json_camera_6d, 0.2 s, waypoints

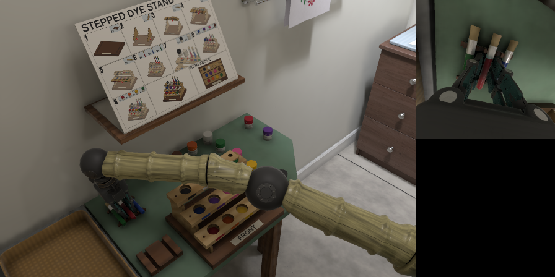R -271 224 1253, 20 67 72, 73 -59 34, 22. Base. Camera 976, -4 -77 -63
{"arm": {"position": [-0.271, 0.224, 1.253], "rotation": [-0.650, -0.455, 0.609, 0.732, -0.588, 0.343], "gripper": 0.022}, "base": [0.000, 0.000, 0.000]}

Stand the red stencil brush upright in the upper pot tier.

{"arm": {"position": [-0.271, 0.224, 1.254], "rotation": [-0.650, -0.454, 0.609, 0.732, -0.589, 0.343], "gripper": 0.000}, "base": [0.000, 0.000, -0.001]}
